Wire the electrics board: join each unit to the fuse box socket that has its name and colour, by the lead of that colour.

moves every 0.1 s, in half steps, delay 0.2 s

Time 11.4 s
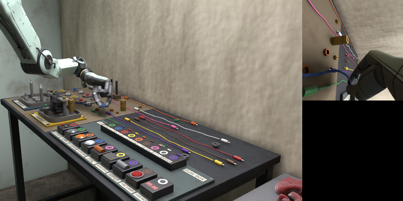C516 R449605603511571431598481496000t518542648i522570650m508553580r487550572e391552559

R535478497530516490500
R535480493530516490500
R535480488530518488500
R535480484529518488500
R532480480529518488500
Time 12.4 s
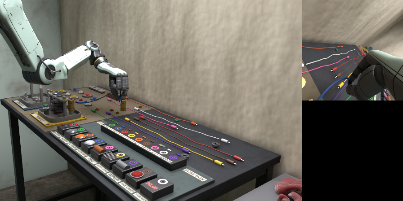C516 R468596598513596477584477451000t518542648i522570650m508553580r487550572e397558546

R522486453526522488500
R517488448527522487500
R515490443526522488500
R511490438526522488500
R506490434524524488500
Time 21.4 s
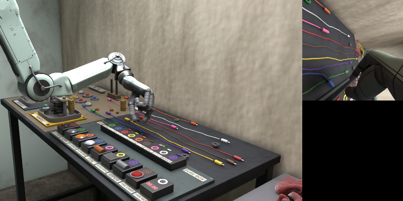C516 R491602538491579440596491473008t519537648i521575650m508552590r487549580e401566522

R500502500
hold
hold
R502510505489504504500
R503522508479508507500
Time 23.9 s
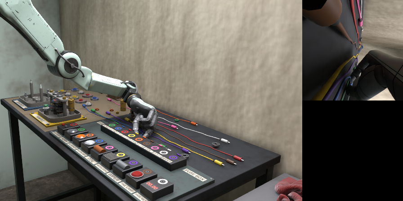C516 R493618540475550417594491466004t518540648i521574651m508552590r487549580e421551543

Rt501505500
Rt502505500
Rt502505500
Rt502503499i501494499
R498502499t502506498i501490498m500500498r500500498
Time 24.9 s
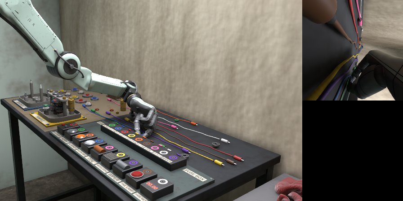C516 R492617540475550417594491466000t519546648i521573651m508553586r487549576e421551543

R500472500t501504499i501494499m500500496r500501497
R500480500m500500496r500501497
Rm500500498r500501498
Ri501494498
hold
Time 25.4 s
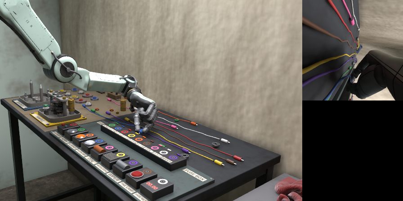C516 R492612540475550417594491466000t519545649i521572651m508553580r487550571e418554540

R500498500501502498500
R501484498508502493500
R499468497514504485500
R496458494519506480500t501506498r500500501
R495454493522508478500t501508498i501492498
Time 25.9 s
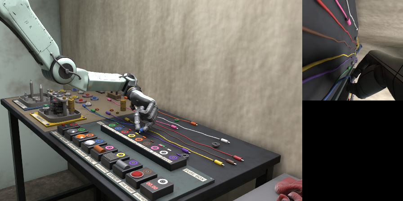C516 R493610540476555420593489465000t519545649i521572651m508553580r487550571e417555539

R494452495525510477500t501509497i501491497m500501498r500501499
R494450495525510477500t501510497i501490497m500501497r500501497
R492450494525510477500t501510497i502489497
R490450493526510475500t501511497m500500498r500501498
R488452492526512475500
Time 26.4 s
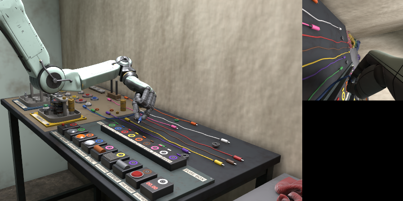C516 R491597540485576437586479454000t519546649i521572650m508554578r487551569e409562530

R486452493525512477500m500500499
R485452495526512479500
R483454494526512479500
R479458494527514478500
R473464495527514478500
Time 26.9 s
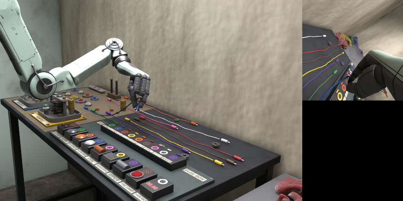C516 R488585539499592461575475439000t519546649i522572651m508554576r487552568e403565524

R468470497528512480500
R462478499527514482500
R459486497528514480500t501509497r500500499
R458494499530514481500t501510496
R458506499529514483500
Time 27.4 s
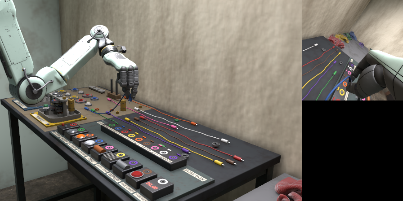C516 R480576539515598486561480423000t519546649i522572651m508554576r487552568e395568518

R461514498529514483500t501509497i501490497
R466524496530514484500t501506499i501493498
R471530495530514484500t501505499i500494498m500500501r500499502
R475536492530514484500m500499503r500499503
R479540492532514485500r500499503
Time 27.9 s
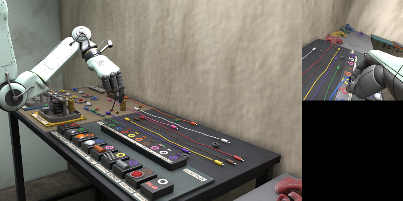C516 R470580539532594511548494412000t519545649i522572651m508554576r487552567e383571507

R487552494526512488500m500500503r500499502
R495566497518508491500m500500502
R501572503511504496500t501506498r500500501
R506568505505502498500t501507498i501493498
R507542504t501508498i501492498m500500499r500501499
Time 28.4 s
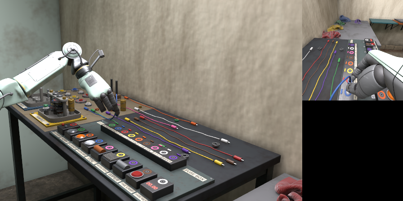C516 R467594539544585528538510408000t519545649i521572651m508553580r487550571e369571493

R502514501t501509497i502491497m500501497r500501498
Rt501508498i501492498r500501497
R498500499t501505498i501494498r500500499
Rm500500501r500499501
Ri501493498m500499502r500499502
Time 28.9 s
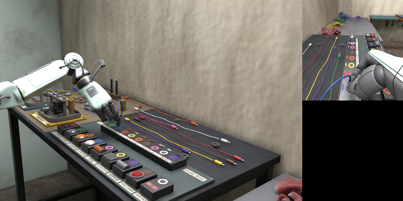C516 R468602540545585529538511408000t519546649i521573651m508554578r487551569e367571492

R500502500497500501500t500509498i501491498m500500501r500500501
R501506498m500500499r500501499
R503508499497498501500t501509498m500501498r500501498
R503510499m500500498
R498508499m500500498r500500498
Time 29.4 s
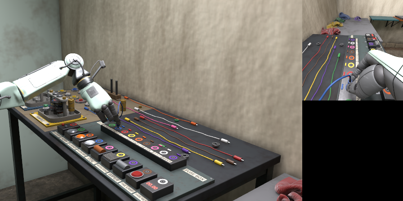C516 R468603539544585528538510408000t519546649i521572651m508554578r487551570e368571492

R496506500t501509497i502490497
R496506503t501511496i502488496
R499506506t501513495i502486495
R503506504t501515495i502485495
R504506500t501517494i502483494
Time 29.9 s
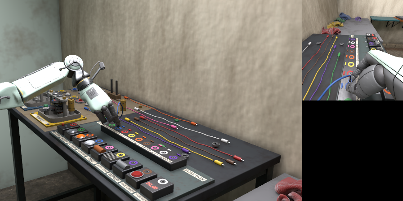C516 R468604540544585528539510408000t520546649i521572651m508554576r487551567e367571492

R503508499t501518494i503482494
R499508497
R496510498
R496510503r500501500
R498512504
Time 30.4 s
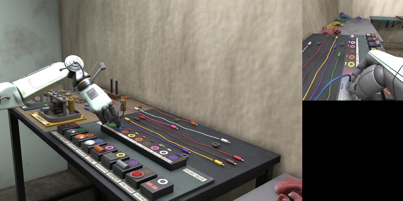C516 R468604539544585528539510408000t520546648i521572650m508554576r487551567e367571492

R502514501
R504514502
hold
hold
hold
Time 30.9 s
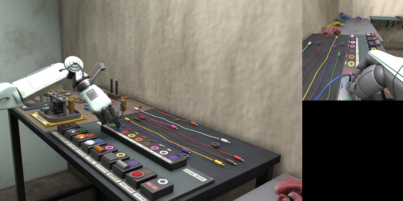C516 R468605539545585528539510408000t520547648i521572650m508554576r487552567e367571491

R501506503
R501500503
R500500504
R498500504
R497500501
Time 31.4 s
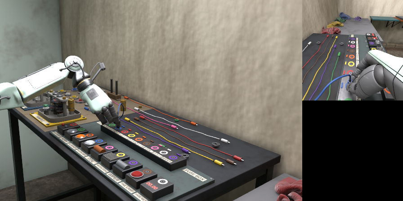C516 R468604540544585527539510408000t519547648i521572650m508554576r487552567e367571492

R499502497
R502502496
R504502497t502516494i503483494
R504504500t502517493i503481493
R503506504
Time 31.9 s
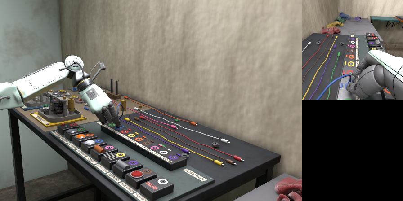C516 R468604539544585528539510408000t519547648i521572650m508554576r487552567e367571492

R501510503
R499514502i503482494
hold
R499512502
hold
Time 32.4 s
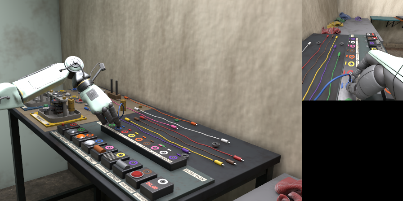C516 R468605539545585528539510408000t520546648i521571650m508554576r487552567e367571492

hold
hold
R500508500498500504500t500509497i501491497
R500504500495500506500t500499500i500499500
R503500504486500515500i500501500
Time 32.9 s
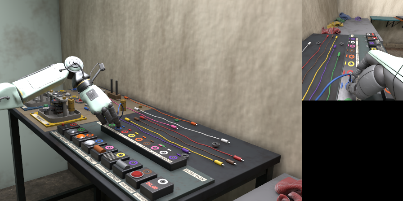C516 R468605539544585527538509408000t520547648i521572650m508554576r487552567e367571491

R506496505477500524500
R508488506473498527500t500499500i500501500
R507484508474498525500i500501500
R504488504483500516500t500496500i499504500
Rt500497500
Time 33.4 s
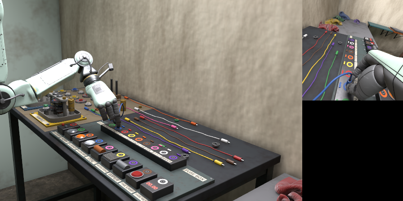C516 R468604539528595512538500408000t520544648i521574651m508554576r487552567e376572500

Rt500496500i500502500m500500502r500499503
Rt500496500i500499499m500497505r500498506
R500498500t500500501i501496500m500499513r500497512
R509486500t500503501i501494500
R515476501r500499506
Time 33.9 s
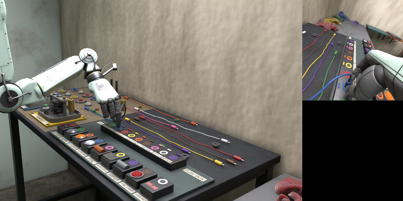C516 R469603539524597507538497408006t520539648i521576650m508552579r487550572e380571504

R512484499t500506500i500494500
Rt500506500i500494500
Rt500506500i501494500
R499502502t500505500i501494500
R495508502t500507498i501492498r500500499
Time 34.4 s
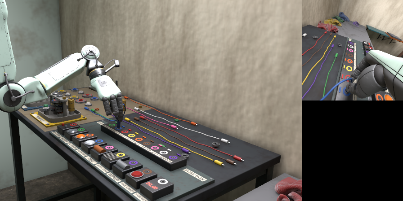C516 R471599539524597507538497408000t520546649i522568651m508553589r487549580e382571506

R493514501t501514495i502484495m500500496r500500496
R492522498t501519493i503480493
R494530499m500500496r500500496
R496534500m500500496r500500497
R496534498m500500496r500500497
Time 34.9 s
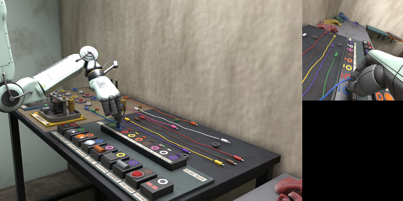C516 R470601539525597507538497408000t520548649i522566651m508553586r487549576e381571505

R497534496m500500496r500500497
Rm500500496r500501497
hold
Rm500500497r500501497
R497530496m500501497
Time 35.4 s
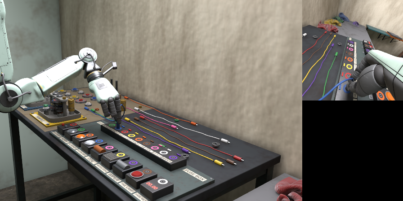C516 R469602540526596508538497408000t520548649i522567651m508553579r487549571e380571504

R497522496500500500500t500511496i502487495m500500501r500500501
R496512498503500495500t500497499i500501499m500500507r500499506
R496506498504500491500t499488500i498513500m500498510r500499510
R495496497504500488500t499487500i499512499m500499509r500499508
R483474494t499487500i499512499m500499504
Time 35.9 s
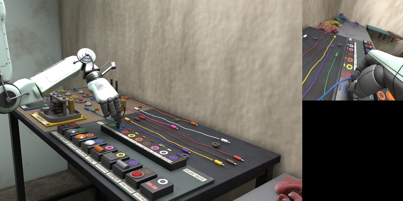C516 R469602540529595509538497408000t520546648i522568651m508553582r487549573e379572503

R470454489500496500500t500495500i500503499m500500503
R468442488493486505500t500499500m500501502
R475434492487476509500i500498500
R490430493483470512500t500501500
R508430493481470511500t500501500
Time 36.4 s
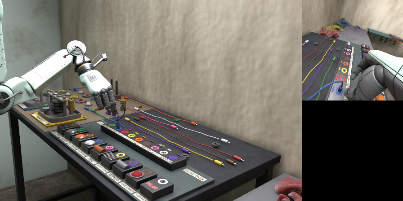C516 R463591537530595509545494411013t519533649i521579650m508552589r487548579e375572499

R525434490481470511500
R540442487481470511500
R552454481479470510500
R560466479478472509500
R565478477479472507500
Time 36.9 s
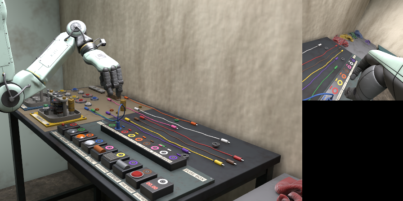C516 R469573534518598500570487429012t519534649i521578650m508552590r487548579e381571505

R568486476479470507500
R566494475478470509500
R566502475479472507500
R567510478479472507500
R564520479477472506500
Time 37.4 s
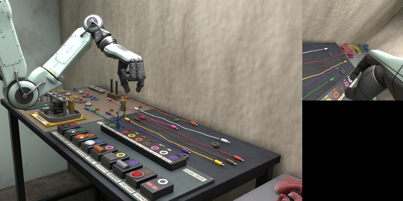C516 R486568527511598483587482455012t519534649i521578650m508552590r487548579e392570510

R559532480475472505500
R552544481477472506500
R543556486477472506500
R536566491475474505500
R528570494475474505500
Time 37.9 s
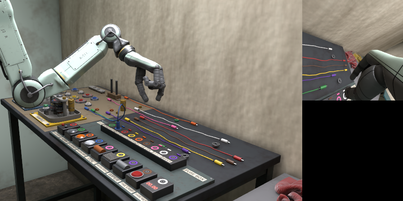C516 R503576520511593464597483484012t519534649i521578650m508553590r487548579e398569510

R521572495475474505500
R515576496475474505500
R514578498476474504500
R512576499479478503500
R504568500485484504500
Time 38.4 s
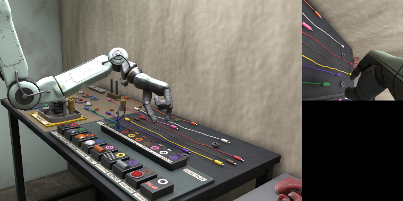C516 R510594517516582446599488511012t519534649i521578650m508553590r487548579e395569508

R499542502493492501500
R497516501498496499500
hold
hold
R500510504490502497500
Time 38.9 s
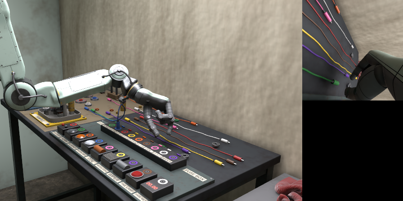C516 R512605516520577439597492522012t519534649i521578650m508553590r487548579e392570507

R498522508479502496500
R497528510474502494500
R497532510471502492500
R496532509468502493500
R496532507471502495500
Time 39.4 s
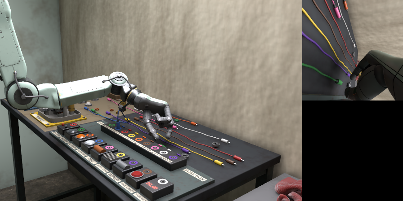C516 R511610517522566428597491522012t519534649i521578650m508553590r487548579e393570509

R499530506482500495500
R498528504490500497500
R497518501
hold
R500500500
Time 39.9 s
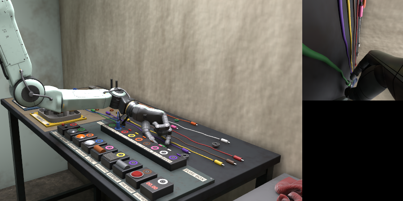C516 R511617518523550416597491522012t519534649i521578650m508553590r487548579e396569513

hold
Rt500502500
R500506500t500505500i500496500
R500510500
Rt501505500i500496500
Rt503505500i501496500
